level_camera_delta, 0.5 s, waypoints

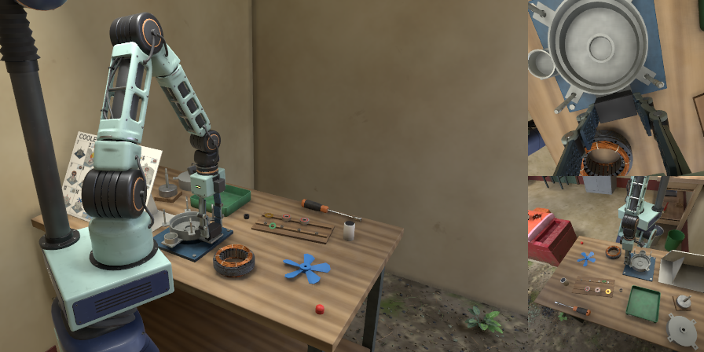R -164 668 1174, 2 100 -1, 51 0 86, 56. Base. Camera 742, 0 39 92, 100 0 0

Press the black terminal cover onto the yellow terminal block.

R500506500500500500490 B500500500
